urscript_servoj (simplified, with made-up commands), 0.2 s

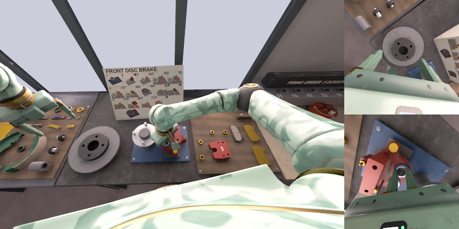R joints 70 19 -96 109 96 -102 -87, 337 -30 74, 0 0 -100, -53 85 0, 19. L joints 117 66 -122 107 124 -93 100, 430 367 224, 0 0 -100, 57 -82 0, 100. Torso joints 396. Base. Head -12 54. Camera 116 -15 595, 58 -12 -81, -21 -98 0
right: servoj([1.2263, 0.3359, -1.6743, 1.9090, 1.6670, -1.7872, -1.5247])
right: rq_move(210)
left: servoj([2.0506, 1.1521, -2.1247, 1.8693, 2.1576, -1.6176, 1.7464])
left: rq_move(23)
set_torso([0.396])
set_base([0.000, 0.000, 0.0000])
set_head([-0.2084, 0.9434])

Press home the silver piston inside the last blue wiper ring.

right: servoj([1.2107, 0.3364, -1.6779, 1.8941, 1.6491, -1.7752, -1.5399])
left: servoj([2.0512, 1.1484, -2.1236, 1.8627, 2.1625, -1.6199, 1.7435])
set_torso([0.394])
